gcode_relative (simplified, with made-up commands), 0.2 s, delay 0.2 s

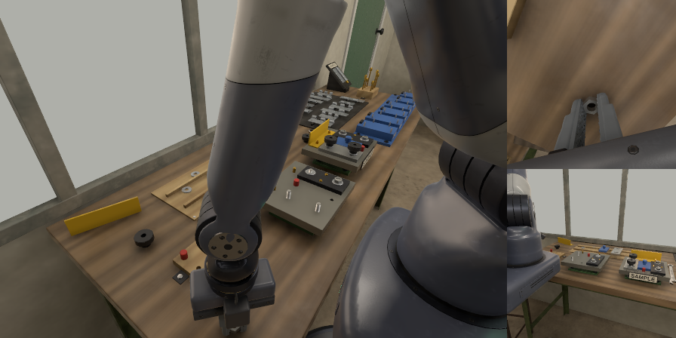R 299 190 6, 0 0 -100, -67 -74 0, 17. Base. Camera 157 352 438, 48 -69 -54, -81 -58 2

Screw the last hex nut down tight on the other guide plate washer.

G91 G1 X1.3 Y-3.6 Z15.3 A-0.4 B0.1 C1.7 S0.0
